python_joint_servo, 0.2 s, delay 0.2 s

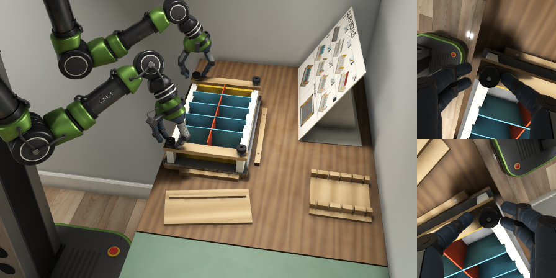R joints -42 8 105 -32 -95 -123, 445 42 959, -6 3 -100, -91 40 7, 37, tips 0 -27 145, 12 28 147, -12 26 147. L joints 28 -2 117 10 -80 165, 445 398 960, -7 -1 -100, 98 20 -7, 40, tips 0 29 146, 12 -28 146, -12 -28 147. Torso joints 711. Base. Camera 737 -955 1833, -14 75 -64, 98 18 0
right.servo_j([-0.734, 0.147, 1.829, -0.566, -1.664, -2.140])
right.gripper.move(0.037)
right.move_thumb(0.000, -0.027, 0.145)
right.move_index(0.012, 0.028, 0.147)
right.move_middle(-0.012, 0.026, 0.147)
left.servo_j([0.489, -0.035, 2.048, 0.169, -1.404, 2.877])
left.gripper.move(0.040)
left.move_thumb(0.000, 0.029, 0.146)
left.move_index(0.012, -0.028, 0.146)
left.move_middle(-0.012, -0.028, 0.147)
torso.move(0.711)
base.move(0.000, 0.000, 0.000)

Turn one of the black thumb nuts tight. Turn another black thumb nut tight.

right.servo_j([-0.732, 0.153, 1.883, -0.555, -1.695, -2.206])
right.gripper.move(0.036)
right.move_thumb(0.000, -0.027, 0.146)
right.move_index(0.012, 0.027, 0.147)
left.move_index(0.012, -0.028, 0.147)
